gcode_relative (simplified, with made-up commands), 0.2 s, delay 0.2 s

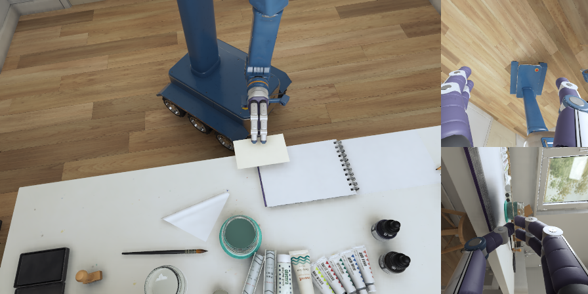R 539 -472 44, 58 -82 -1, 0 -2 100, 0, tips 0 -7 145, 12 6 147, -12 7 146. L 547 225 419, 0 0 -100, 0 -100 0, 126, tips 0 75 145, 12 -74 147, -12 -74 147. Camera 719 -776 661, -35 33 -88, 79 61 -8

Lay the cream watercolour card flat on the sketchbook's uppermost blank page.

T1 G91 G1 X20.4 Y23.1 Z-9.4
